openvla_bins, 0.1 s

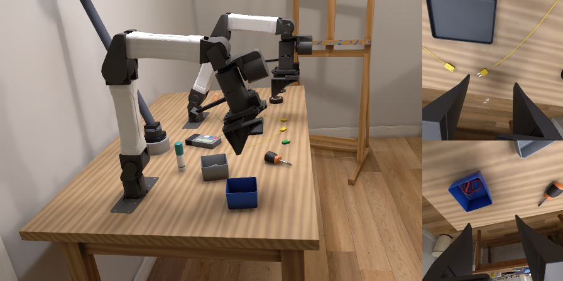R 74 10 999, 41 86 30, 22 -41 88, 75. L 246 -190 1500, 5 93 38, 24 -38 89, 75. Camera 550, -11 -92 -39

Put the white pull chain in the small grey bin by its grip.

done
